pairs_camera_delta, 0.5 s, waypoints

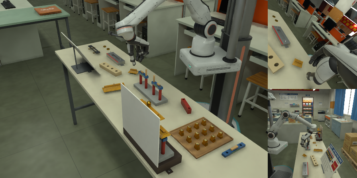R 17 -181 1564, 5 84 54, 56 -47 69, 35, tips 21 38 177, 33 94 178, 9 95 178, -14 57 94, -30 55 84. Base. Camera 781, -2 -86 -52

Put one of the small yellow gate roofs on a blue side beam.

position x=-19 y=+5 z=+80 rotation rx=+1.4 ry=-9.8 rz=-6.4 grip=+1 thumb thumb_x=+0 thumb_y=+0 thumb_z=+0 index index_x=+0 index_y=-1 index_z=+0 middle middle_x=+0 middle_y=+0 middle_z=+0 ring ring_x=+0 ring_y=+0 ring_z=-1 little little_x=+0 little_y=+0 little_z=+0 | base forward=+0 left=+0 turn_left=+0.0
